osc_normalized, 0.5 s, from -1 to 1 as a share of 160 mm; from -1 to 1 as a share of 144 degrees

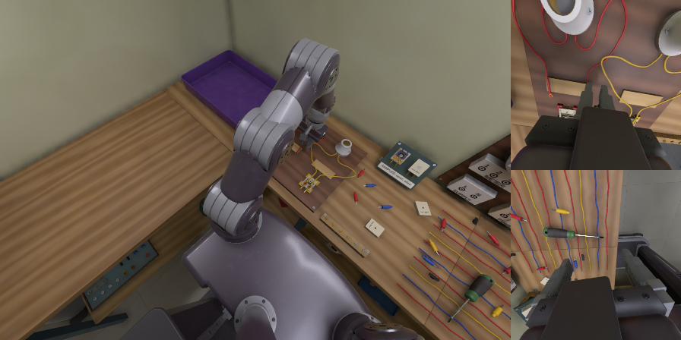R 347 -429 171, 1 0 -100, -99 -13 -1, 94. L 490 259 47, 0 0 -100, 0 -100 0, 16. Base. Camera -12 46 742, 34 34 -88, 71 -70 0

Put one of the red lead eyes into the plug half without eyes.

[-0.002, -0.001, 0.000, 0.000, 0.000, 0.000, -1.00, 0.007, 0.067, -0.079, 0.000, 0.001, 0.040, 0.67, 0.000, 0.000, 0.000]
